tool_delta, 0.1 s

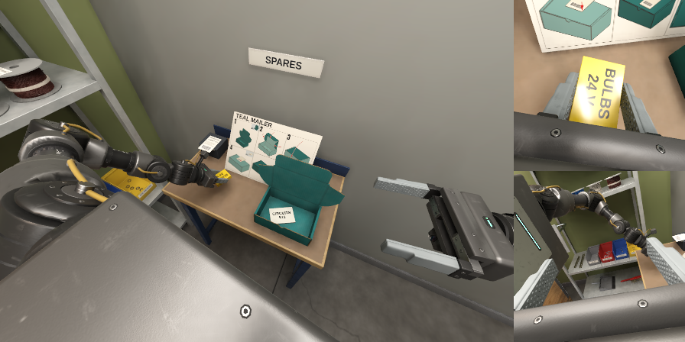R 199 261 137, -94 7 33, 34 11 94, 110. L -159 668 523, 55 70 46, 66 -2 -75, 51. Base. Camera 772, 0 77 64, 100 0 0

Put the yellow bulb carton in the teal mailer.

R500501500 L516557505504503497497
